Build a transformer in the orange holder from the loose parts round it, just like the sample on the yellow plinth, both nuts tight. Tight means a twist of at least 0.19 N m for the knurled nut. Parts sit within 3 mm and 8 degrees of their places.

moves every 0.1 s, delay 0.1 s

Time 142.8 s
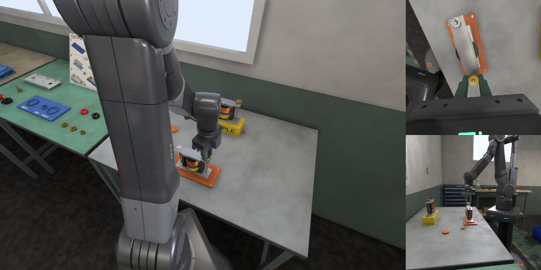C546 R504643361500600500566500575023e480509314 E473547

R500499499500553500500
R500499499500550500510
R500499499501531500509
R500499499500511500500
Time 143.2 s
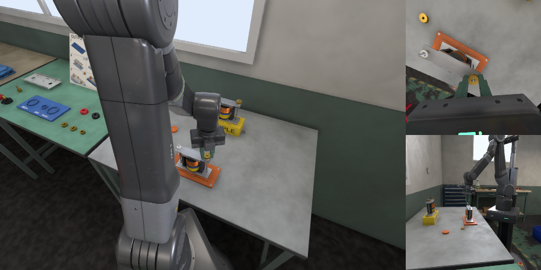C546 R504643362500600500600500510024e479509314 E473547

hold
hold
hold
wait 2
R499499500500478500500
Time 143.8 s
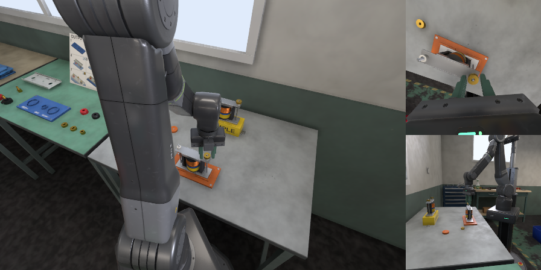C546 R504643361500600500600500505032e479509314 E473547

R499499500500457500500
R499500499500450500500
R500500499500449500500
R500500499500449500500
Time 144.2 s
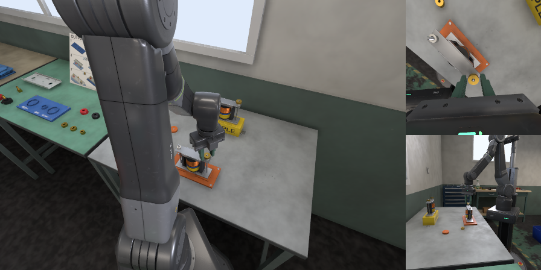C546 R504643361500600500578500562032e479508314 E473547

R500499500500450500500
R499499500500450501500
R499500499500449501500
R500500499500449500500
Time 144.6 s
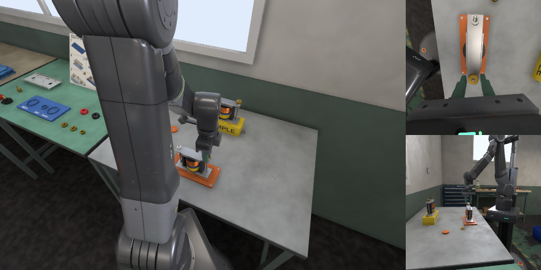C546 R504642362500600500512500599032e480508314 E473547

R500500499500449500500
R499499499500449500500
R499499500500450500500
R500500500500450500500
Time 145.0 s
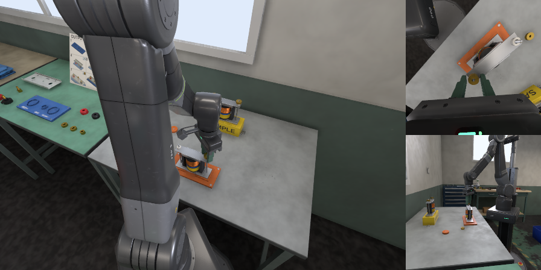C546 R504642361500600500438500579032e479508314 E473547

R500500499499449500500
R499499499499449500500
R499499499500449500500
R500500499500450500500
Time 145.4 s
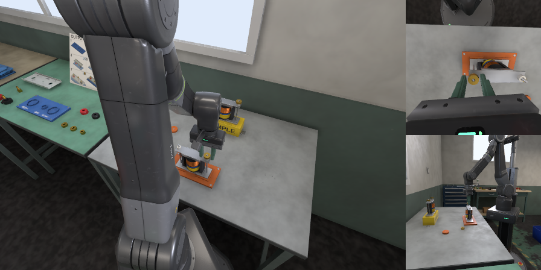C546 R504642361500600499402500522032e479509314 E473547

R500500499500450500500
R500500500500449500500
R499500500500449500500
R499499500500449500500
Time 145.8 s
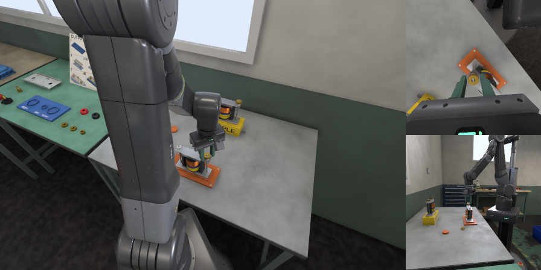C546 R504643361500600499421500439032e479509314 E473547

R500499499500449500500
R500500499500450500500
R500500500500450500500
R499499500500449500500
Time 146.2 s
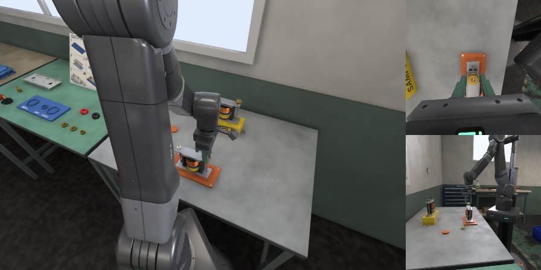C546 R504643361501600500477500403032e479509314 E473547

R499499499500449500500
R500500499500450500500
R500500500500450500500
R500500500500449500500
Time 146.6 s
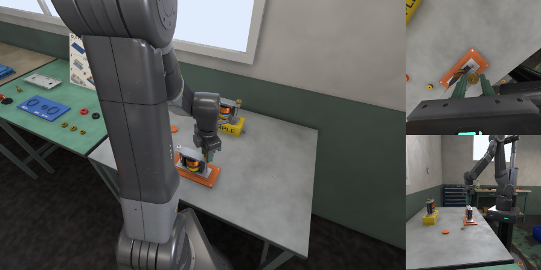C546 R504643361501600500560499420032e479508314 E473547

R499499500500453500468
R499500499500474500500
R500500499500499500500
R500500499500525500500
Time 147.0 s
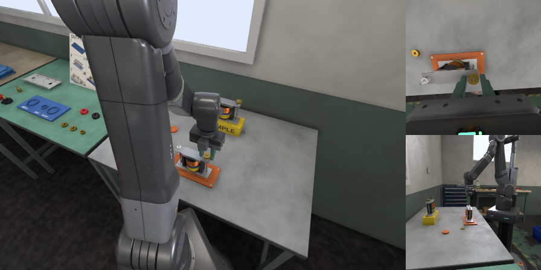C546 R504643362501600500592499460032e479508314 E473547

R499500499500545500500
R499500499500552500500
R499500499500554500500
R500500499500554500500
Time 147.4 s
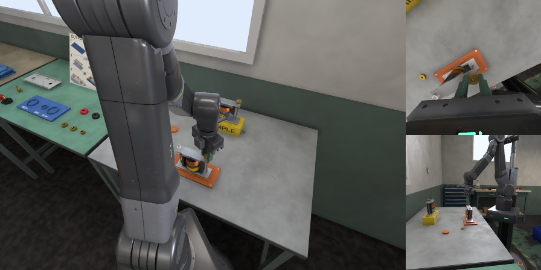C546 R504643361501600500556499417023e479508314 E473547

R500500499500554500500
R499500499500554499500
R499500499500554499500
R499500499500554500500
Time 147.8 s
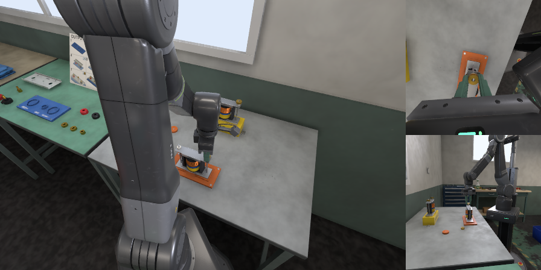C546 R504643361501600499476500403023e479509314 E473547

R499500499500554500500
R499500499500554500500
R499500499500554500500
R499500499500554500500
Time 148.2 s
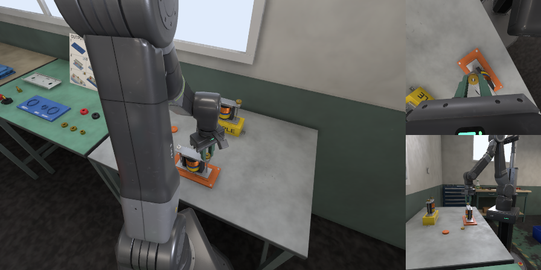C546 R504643361500600499408500461023e479509314 E473547

R499499499500554499500
R499499499500554499500
R499499499501554499500
R499499500501554499500
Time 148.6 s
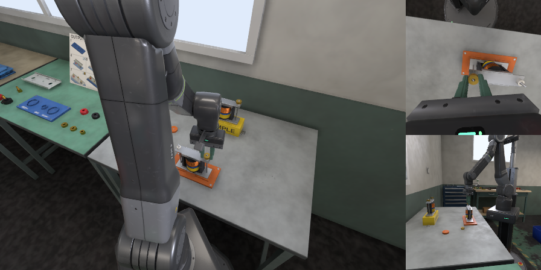C546 R504643361500600499405500532023e479509314 E473547

R499499500500554500500
R499499500500554500500
R499499500500554500500
R499499500500554499500
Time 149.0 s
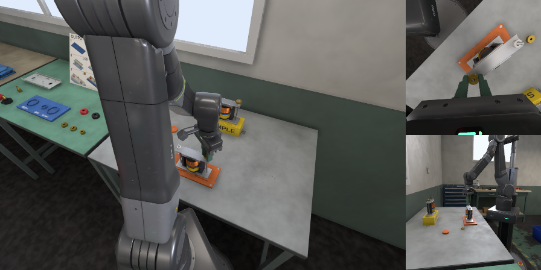C546 R504643361500600500460500592023e479509314 E473547

R499499500500554499500
R499499500500554500500
R499499500501554500500
R499499500501554500500
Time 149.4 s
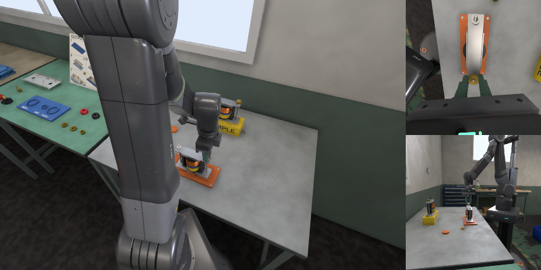C546 R504643361500600500550500587023e479509314 E473547

R499499500501554500500
R499499500501554499500
R500499500500550499510
R500499500500531499509
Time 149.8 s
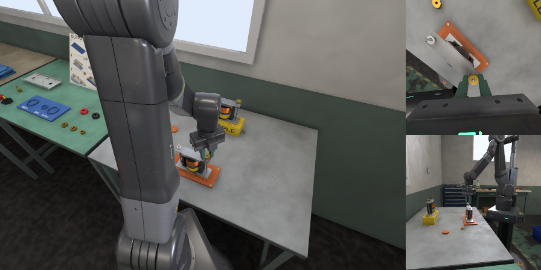C546 R504643361500600500595500532023e479509314 E473547

hold
R499499500501501500500
hold
R500500499500500500500
